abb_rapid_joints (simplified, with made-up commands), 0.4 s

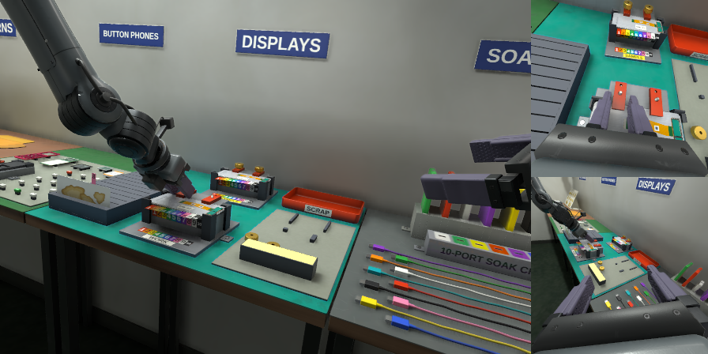R joints -66 48 -25 143 9 7 154, 173 -89 250, 69 68 -26, 72 -58 38, 94. L joints 51 77 -123 109 33 -26 -104, 386 403 75, 74 -7 -67, -9 -100 -1, 31. Torso joints 593. Base. Camera -270 28 316, 93 26 -25, 29 -95 10
T_ROB_R: MoveAbsJ [-66.1,48.2,-24.5,143.1,9.1,6.5,153.9], v10, fine, tool0;
T_ROB_R: g_MoveTo 94.0;
T_ROB_L: MoveAbsJ [50.7,76.8,-122.9,109.2,33.1,-25.9,-103.7], v10, fine, tool0;
T_ROB_L: g_MoveTo 30.6;
Set_torso [592.9];
Set_base [0.0,0.0,0.0];

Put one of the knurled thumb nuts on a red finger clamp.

T_ROB_L: MoveAbsJ [51.2,77.8,-122.5,110.6,32.3,-26.7,-103.3], v20, fine, tool0;
T_ROB_L: g_MoveTo 27.6;
